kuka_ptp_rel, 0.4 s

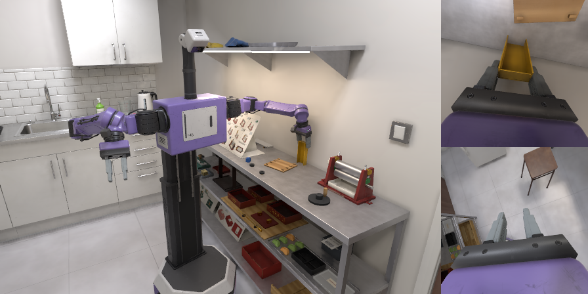R joints 98 128 101 142 54 90 9, 347 -481 283, 54 -20 -82, -35 -94 0, 37. L joints 100 124 77 109 41 100 -142, 262 655 129, 3 21 -98, -99 15 0, 61. Torso joints 824. Base. Camera 1250 -721 691, -75 57 -33, 60 80 -2

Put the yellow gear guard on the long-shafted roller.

L: PTP_REL {A1 -1.48, A2 -0.14, A3 4.76, A4 0.37, A5 0.09, A6 4.13, A7 -2.45}
L: GRIP(51.4)
